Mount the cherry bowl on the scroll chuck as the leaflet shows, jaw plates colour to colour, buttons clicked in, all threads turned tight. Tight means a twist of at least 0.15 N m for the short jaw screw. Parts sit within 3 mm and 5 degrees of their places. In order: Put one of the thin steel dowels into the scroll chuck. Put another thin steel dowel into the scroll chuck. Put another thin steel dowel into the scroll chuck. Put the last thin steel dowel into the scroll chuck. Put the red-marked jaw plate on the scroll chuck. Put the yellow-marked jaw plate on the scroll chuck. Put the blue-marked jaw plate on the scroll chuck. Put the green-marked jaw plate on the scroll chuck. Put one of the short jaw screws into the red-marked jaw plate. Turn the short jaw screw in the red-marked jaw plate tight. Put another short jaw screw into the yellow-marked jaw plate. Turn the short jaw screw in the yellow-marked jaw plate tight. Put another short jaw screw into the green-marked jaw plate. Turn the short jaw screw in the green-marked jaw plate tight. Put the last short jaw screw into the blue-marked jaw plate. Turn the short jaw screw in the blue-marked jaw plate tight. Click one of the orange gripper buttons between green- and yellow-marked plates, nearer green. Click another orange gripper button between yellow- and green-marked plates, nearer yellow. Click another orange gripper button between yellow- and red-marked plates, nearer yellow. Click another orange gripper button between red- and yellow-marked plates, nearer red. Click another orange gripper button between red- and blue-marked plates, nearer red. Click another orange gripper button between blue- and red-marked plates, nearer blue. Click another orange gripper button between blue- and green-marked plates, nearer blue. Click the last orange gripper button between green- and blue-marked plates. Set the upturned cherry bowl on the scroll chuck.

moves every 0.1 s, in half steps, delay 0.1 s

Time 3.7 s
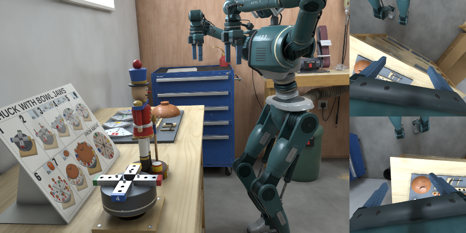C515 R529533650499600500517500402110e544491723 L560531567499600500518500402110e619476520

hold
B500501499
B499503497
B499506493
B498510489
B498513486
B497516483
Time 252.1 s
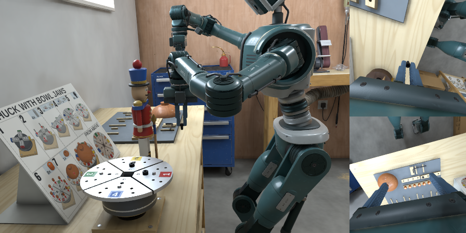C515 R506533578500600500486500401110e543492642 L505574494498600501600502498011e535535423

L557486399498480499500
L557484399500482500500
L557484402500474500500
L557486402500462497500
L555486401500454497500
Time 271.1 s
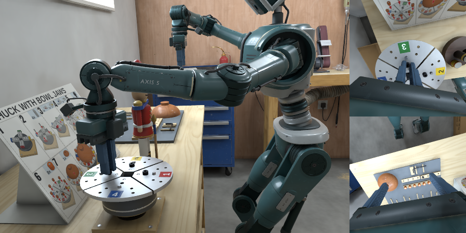C515 R506533578499600500486500401110e543492642 L458572408499600500555501583010e530530426

L500500500500612500500
L500500500500616500500e504490495
L500500500500616500500
L500500500500616500500
L500500500500618500500
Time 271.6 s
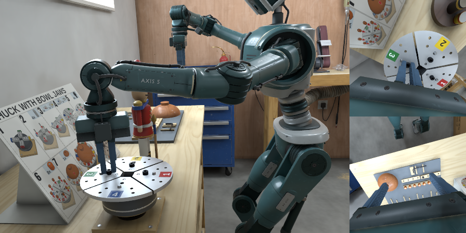C515 R506533578499600500486500401110e543492642 L458572408499600500599501490010e531529425

L498500499500618500500
L498500499500616500500
L498500499500616500500
L498500499500616500500
L498500499500616500500e501490498
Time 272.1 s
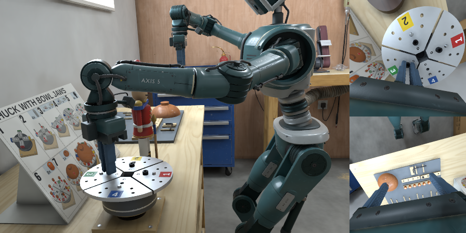C515 R506533578499600500486500401110e543492642 L458572408499600500550500414010e531529425

L498498499500616500500
L498498499500616500500
L497498500500618500500
L499498502500618500500
L499498502500618500500
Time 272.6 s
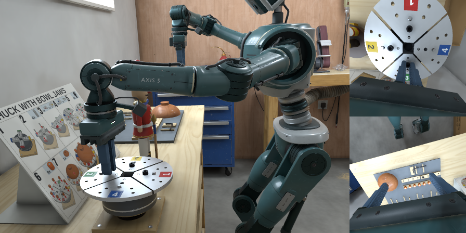C515 R506533578499600500486500401110e543491642 L458572408499600500442500419010e531527424

L499498502500616500500
L499498502500616500500
L499498502500616500500
L499498502500616500500e504494498
L499498502500616500500
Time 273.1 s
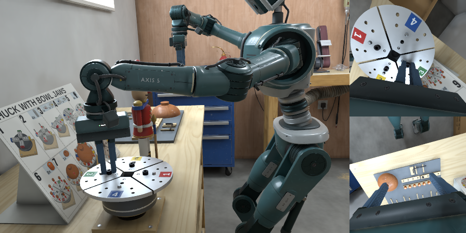C515 R506533578499600500486500401110e543492642 L458573408499600500400499498010e531527424

L499498502500618500500
L499498502500614500500
L500498503500598500500
L502498501500574500510
L502498501500544500508
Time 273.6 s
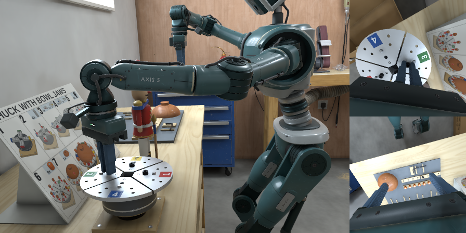C515 R506533578500600500486500401110e543492642 L458573408499600499441500581012e532527424

hold
hold
L498502499501492498500
L500500500501454498500e497496503
L500498500500410500500
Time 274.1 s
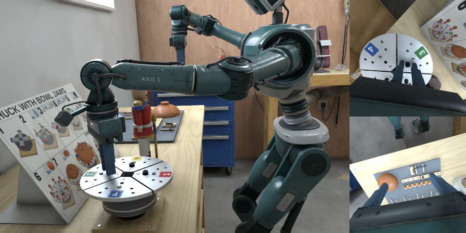C515 R506533578499600500486500401110e543492642 L458572408499600500447500585018e531526424

L501498498499388502500
L500500500500384500500
L500502500500384500500
L499502502500384500500e500498500
L500500500500384500500
